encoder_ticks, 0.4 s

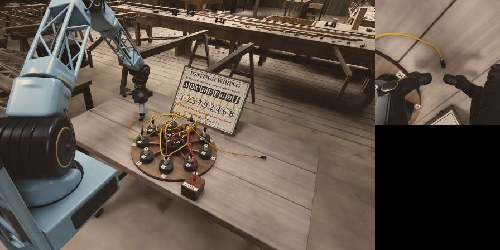R joints -33 54 -18 92 31 34 -44, 760 265 927, 7 6 -100, 76 65 9, 24, tips 0 -24 158, 30 122 159, 0 23 160, -30 125 157. Torso joints 646. Base. Camera -121 -454 1621, 75 35 -56, 46 -88 6
1675,2666,1838,3096,2402,2431,1546,24,0,-24,158,30,122,159,0,23,160,-30,125,157,646,0,0,2048

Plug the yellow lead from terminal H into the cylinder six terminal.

1677,2670,1841,3096,2403,2425,1545,24,0,-25,158,30,125,156,0,23,160,-30,124,157,646,0,0,2048
